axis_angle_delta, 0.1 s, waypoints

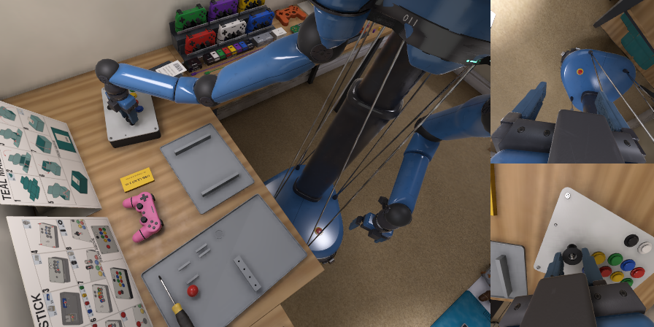R 260 -778 874, 0 0 -100, -12 -99 0, 37. L 180 216 722, 0 0 -100, 0 -100 0, 94. Base. Camera 664 -151 1734, -45 -15 -88, -46 89 8

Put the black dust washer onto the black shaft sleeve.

right position: 0.3 -0.1 0.0; rotation: 0.99 -0.06 -0.13 0.1; gripper: 2.8
left position: 0.0 0.0 0.0
base: 0.0 0.0 0.0
